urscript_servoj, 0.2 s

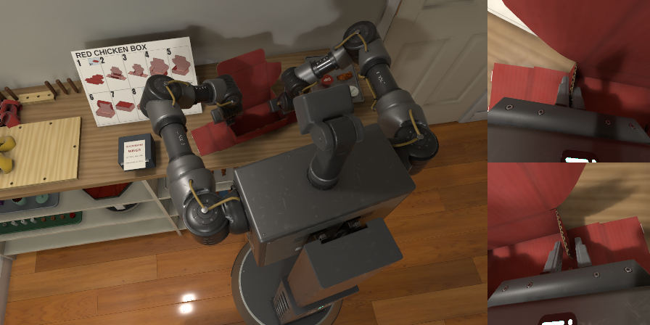R joints 89 15 -123 104 -54 -44 -8, 573 -126 29, 58 2 -82, 5 -100 1, 24. L joints 90 8 -119 93 -59 -25 -3, 576 87 30, 41 1 -91, 4 -100 0, 2. Torso joints 801. Base. Camera -205 249 1226, 43 -13 -90, -33 -94 -3
servoj([1.5501, 0.2643, -2.1412, 1.8177, -0.9382, -0.7674, -0.1373]) # right
rq_move(199) # right
servoj([1.5756, 0.1348, -2.0856, 1.6301, -1.0361, -0.4425, -0.0487]) # left
rq_move(249) # left
set_torso([0.801])
set_base([0.000, 0.000, 0.0000])

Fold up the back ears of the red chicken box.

servoj([1.5478, 0.2593, -2.1662, 1.7878, -0.8906, -0.7675, -0.1669]) # right
servoj([1.5767, 0.1260, -2.0984, 1.6458, -1.0309, -0.4792, -0.0340]) # left
rq_move(255) # left
set_torso([0.799])
set_base([0.000, 0.000, 0.0001])
